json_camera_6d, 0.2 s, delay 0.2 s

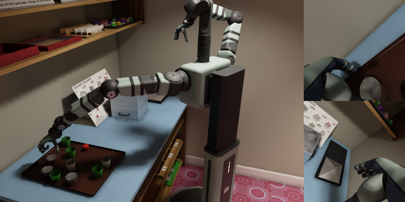R 190 -402 1699, 3 91 41, -66 -29 70, 81, tips 13 -10 103, 18 89 104, 3 90 105, -11 90 102. L -525 259 1349, 2 91 41, 100 2 -10, 63, tips 12 -2 105, 20 -77 106, 5 -77 105, -9 -34 55. Base. Camera 863, -3 -91 -42
{"right": {"position": [0.190, -0.402, 1.699], "rotation": [-0.754, 0.288, -0.590, -0.656, -0.289, 0.697], "gripper": 0.081, "thumb": [0.013, -0.010, 0.103], "index": [0.018, 0.089, 0.104], "middle": [0.003, 0.090, 0.105], "ring": [-0.011, 0.090, 0.102]}, "left": {"position": [-0.525, 0.259, 1.349], "rotation": [0.096, -0.412, 0.906, 0.995, 0.018, -0.097], "gripper": 0.063, "thumb": [0.012, -0.002, 0.105], "index": [0.020, -0.077, 0.106], "middle": [0.005, -0.077, 0.105], "ring": [-0.009, -0.034, 0.055]}, "base": [0.000, 0.000, 0.000]}

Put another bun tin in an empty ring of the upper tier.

{"right": {"position": [0.190, -0.402, 1.699], "rotation": [-0.754, 0.287, -0.591, -0.656, -0.289, 0.697], "gripper": 0.081, "thumb": [0.013, -0.010, 0.103], "index": [0.018, 0.089, 0.104], "middle": [0.003, 0.090, 0.105], "ring": [-0.011, 0.090, 0.102]}, "left": {"position": [-0.523, 0.265, 1.350], "rotation": [0.096, -0.413, 0.906, 0.995, 0.018, -0.097], "gripper": 0.063, "thumb": [0.012, -0.002, 0.105], "index": [0.020, -0.077, 0.105], "middle": [0.005, -0.077, 0.105], "ring": [-0.009, -0.034, 0.055]}, "base": [0.000, 0.000, 0.001]}
